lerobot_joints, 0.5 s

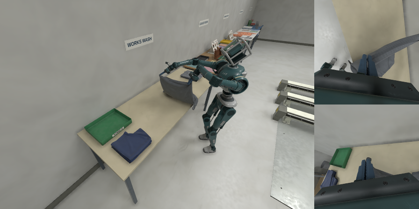R joints 93 31 -91 61 -123 44 -113, 769 -232 370, 83 3 -55, -20 -92 -34, 2. L joints 112 23 -95 108 -94 79 -67, 462 15 377, 42 -9 -90, 38 -88 27, 4. Torso joints 489. Base. Camera 793 1305 1110, 2 -78 -62, -100 -1 -2
{"right_j1.pos": 92.9, "right_j2.pos": 30.9, "right_j3.pos": -91.4, "right_j4.pos": 60.9, "right_j5.pos": -122.5, "right_j6.pos": 43.6, "right_j7.pos": -112.8, "right_grip.pos": 2, "left_j1.pos": 112.4, "left_j2.pos": 22.7, "left_j3.pos": -95.5, "left_j4.pos": 107.9, "left_j5.pos": -93.9, "left_j6.pos": 79.3, "left_j7.pos": -67.0, "left_grip.pos": 3, "t1.pos": 488.6, "forward.pos": 0.0, "left.pos": 0.0, "turn_left.pos": 0.0}

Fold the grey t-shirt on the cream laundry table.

{"right_j1.pos": 92.9, "right_j2.pos": 31.0, "right_j3.pos": -91.5, "right_j4.pos": 61.1, "right_j5.pos": -122.7, "right_j6.pos": 43.5, "right_j7.pos": -112.5, "right_grip.pos": 1, "left_j1.pos": 112.4, "left_j2.pos": 22.7, "left_j3.pos": -95.7, "left_j4.pos": 108.0, "left_j5.pos": -94.0, "left_j6.pos": 79.0, "left_j7.pos": -66.9, "left_grip.pos": 5, "t1.pos": 435.4, "forward.pos": -0.1, "left.pos": -0.2, "turn_left.pos": 0.0}
